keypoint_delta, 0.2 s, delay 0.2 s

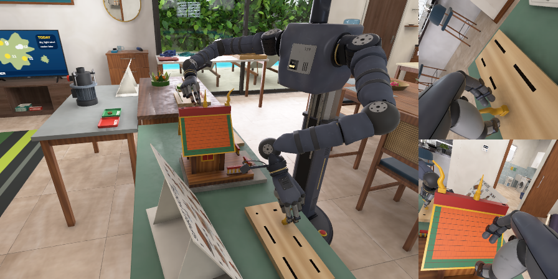R -49 343 1076, 28 87 -41, -23 -35 -91, 38, tips 15 20 124, 24 73 126, 6 73 125, -10 40 66, -22 39 60. L 260 571 607, 25 97 6, -24 0 97, 27, tips 15 -26 124, 24 -68 125, 6 -68 125, -10 -40 66, -22 -39 59. Base. Camera 632, 0 44 90, 100 -1 0

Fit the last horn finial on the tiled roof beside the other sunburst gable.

R500500500499498496501501504t500499500i500499500r500500500l500500500 L500513501500499499500499499t500500500i500500501m500500500r500500500l500500500 B500500500
